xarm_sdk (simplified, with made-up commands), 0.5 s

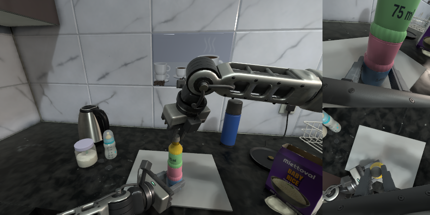R 445 -204 216, 42 2 -91, 5 -100 1, 23. L 448 -208 41, 35 -90 -25, -93 -36 0, 51. Base. Camera 127 -33 440, 88 -34 -35, -36 -93 0
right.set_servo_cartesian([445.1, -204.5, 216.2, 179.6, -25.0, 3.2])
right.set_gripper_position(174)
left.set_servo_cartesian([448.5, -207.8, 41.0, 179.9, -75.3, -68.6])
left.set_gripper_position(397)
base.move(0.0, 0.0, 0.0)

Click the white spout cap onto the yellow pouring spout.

right.set_servo_cartesian([445.1, -204.1, 192.5, 179.6, -25.0, 3.2])
right.set_gripper_position(101)
left.set_servo_cartesian([448.5, -207.8, 41.0, 179.9, -75.3, -68.5])
left.set_gripper_position(324)
